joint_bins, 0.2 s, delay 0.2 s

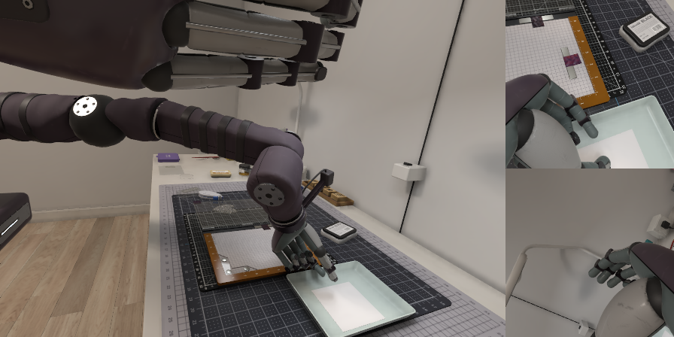R joints 13 -13 -19 128 116 43 -49, 536 -315 436, 73 67 14, 69 -72 -10, 114, tips 15 -24 137, 21 109 141, 4 109 141, -13 110 136, -28 111 118. L joints -22 88 21 22 113 -67 -33, 791 -174 46, 54 -42 -73, -6 -88 46, 11, tips 15 -22 139, 15 -62 140, 7 -35 79, -9 -32 69, -22 -32 62. Torso joints 452. Camera 485 -503 366, 36 89 -27, 93 -35 8

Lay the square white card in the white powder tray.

128 128 128 128 128 128 128 255 128 128 128 128 128 128 128 128 128 128 128 128 128 128 128 133 94 126 179 125 133 142 25 128 128 128 128 128 128 128 128 128 128 128 128 128 128 128 128
